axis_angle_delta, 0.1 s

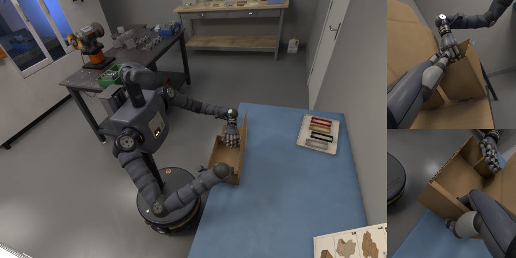R 521 -129 844, 2 -10 -100, -11 99 -10, 3, tips 17 43 122, 22 61 124, 4 61 123, -13 61 120, -28 62 110. L 492 112 838, -1 -60 -80, -27 77 -58, 29, tips 54 -104 74, 27 -144 96, 4 -154 102, -17 -145 97, -40 -121 86. Base. Camera 691 -714 1783, -33 66 -67, 93 34 -12

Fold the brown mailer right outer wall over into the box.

right position: 0.1 -0.2 -1.5; rotation: -1.00 0.00 0.00 1.1; gripper: 0.0; thumb: 0.0 2.3 -1.1; index: -0.2 -2.0 -0.9; middle: 0.1 -0.8 -0.3; ring: 0.0 -0.1 0.0; little: 0.0 0.1 0.0
left position: 0.1 -0.1 -0.5; rotation: -0.06 0.99 -0.11 0.8; gripper: 2.9; thumb: 0.1 0.0 0.0; middle: 0.1 0.1 0.1; ring: 0.0 0.0 0.0; little: 0.0 0.1 0.1
base: 0.0 0.0 0.0
